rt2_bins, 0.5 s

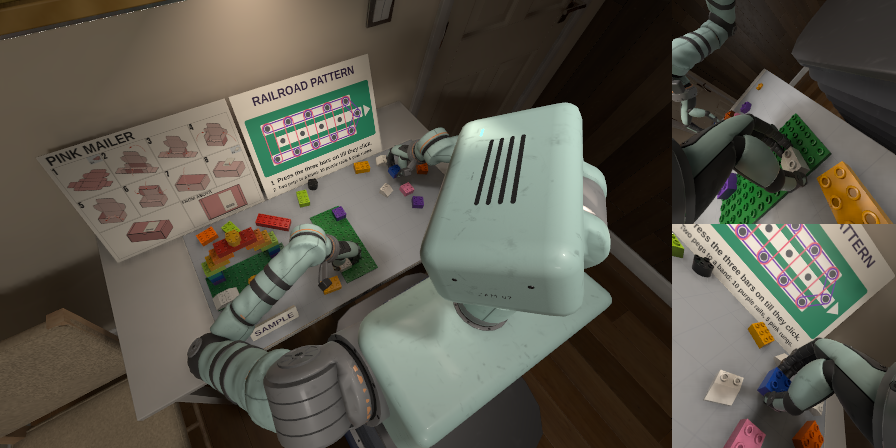R 476 -261 65, 0 0 -100, 100 -1 0, 26, tips 13 18 104, 18 57 106, 4 58 105. L 294 19 34, 0 -1 -100, 2 100 -1, 32, tips 13 -13 105, 18 -57 105, 3 -58 105. Base. Camera 35 232 798, 42 -28 -86, -50 -86 4

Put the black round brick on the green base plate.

0 127 136 128 128 128 128 218 129 129 127 128 127 127 128 128 128 167 121 174 129 123 119 54 128 136 128 128 114 128 128 114 128 128 128 128
